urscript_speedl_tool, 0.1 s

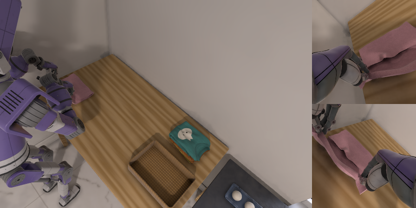R -446 1020 841, -8 99 -9, 49 12 86, 0, tips 15 44 121, 17 60 125, 4 57 124, -12 53 121. L -568 1014 975, -10 99 -11, -60 -15 -78, 0, tips 16 -44 122, 23 -56 126, 4 -54 125, -12 -49 122. Base. Camera 1888, 10 77 63, 99 -13 0

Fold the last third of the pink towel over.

speedl(in_tool([-0.020, 0.064, -0.037, 0.21, 0.04, 0.00]), a=5) # right
rq_move(255) # right
set_thumb([0.000, 0.000, 0.000]) # right
set_index([0.000, 0.000, 0.000]) # right
set_middle([0.000, 0.000, 0.000]) # right
set_ring([0.000, 0.000, 0.000]) # right
speedl(in_tool([0.003, -0.073, -0.020, -0.18, -0.03, 0.00]), a=5) # left
rq_move(255) # left
set_thumb([0.000, 0.000, 0.000]) # left
set_index([0.000, 0.000, 0.000]) # left
set_middle([0.000, 0.000, 0.000]) # left
set_ring([0.000, 0.000, 0.000]) # left
set_base([0.000, 0.000, 0.00])
